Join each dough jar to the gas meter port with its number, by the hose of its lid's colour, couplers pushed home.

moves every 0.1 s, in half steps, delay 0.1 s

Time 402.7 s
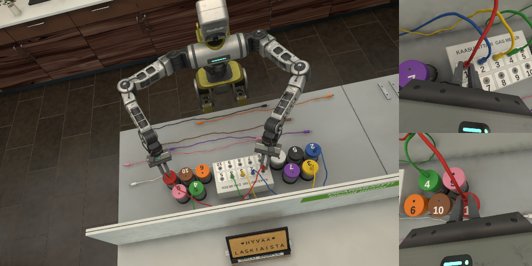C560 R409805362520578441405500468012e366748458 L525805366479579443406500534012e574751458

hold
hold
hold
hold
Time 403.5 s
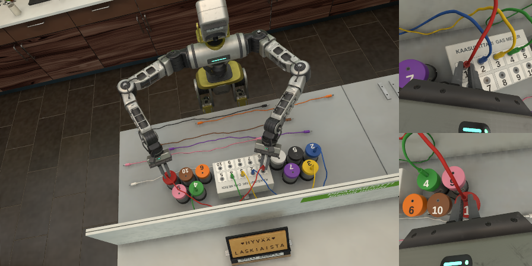C560 R409807362520578441405500468012e366749458 L524807366479579442406500534012e574751459

R498524500504502502500 L502526500
R496536502508502502500 L504538500506500498500
R496550502510500504500 L506548500510500496500
R494556502512500504500 L508556500512500496500
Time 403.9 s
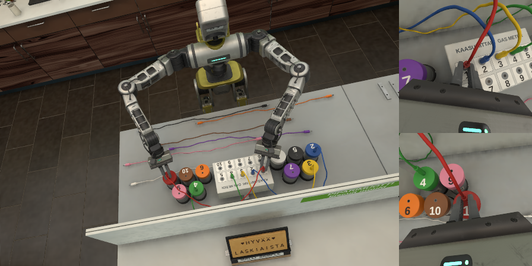C560 R409810362519579442405500469012e367750457 L524809366478578442406499535012e573754458

R492566502514500504500 L510566500512498494500
R492572502516502504500 L510574500514498494500
R492566502 L510574500
R492564502 L510562500
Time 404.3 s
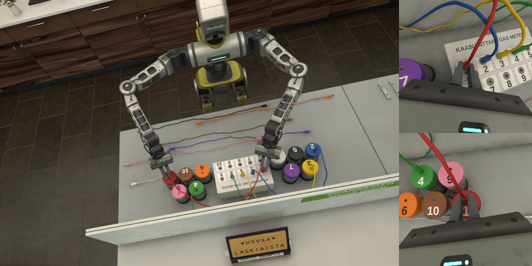C560 R409811362519579442405500469012e368751455 L524811366477578442406498535013e572756457

R494546502512500504500 L508546500510500494500e496500496
R496528502506500502500 L506526502506500494500e502494500
R498510502502500500500 L504510502504498496500e504494502
R500496502500500500500 L502496504500498498500e506488504
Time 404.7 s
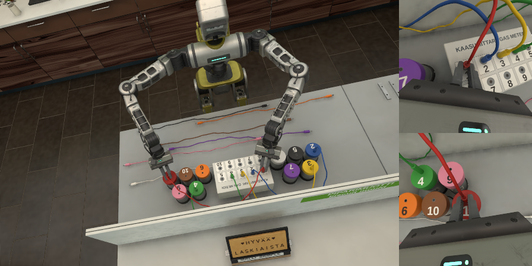C560 R409811362520579441405500469012e367751457 L524811366477578442406499535012e573754458

R500492502 L502492504e502490500
hold
R500492502498500500500
hold
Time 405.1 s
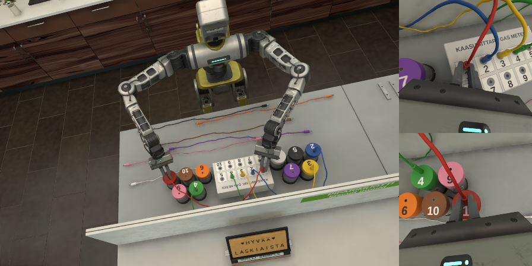C560 R409811362520579442405500469012e367750457 L524811366478578442406500534012e574753458

hold
R500492502498500500510 L502492504500500500510
R500492502498500500509 L502492504500500500509
hold
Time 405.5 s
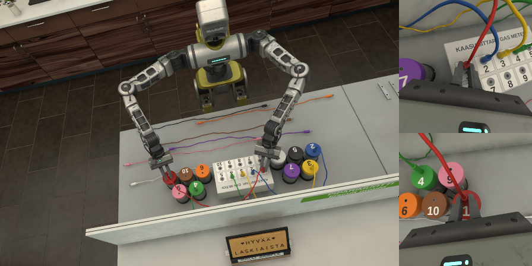C560 R409810362520578441405500469022e367750457 L524811366478578442406500534022e574753458

hold
R500502502 L500498500
R496482514 L504480512500500498500
R493458528502498502500 L509456526500502498500
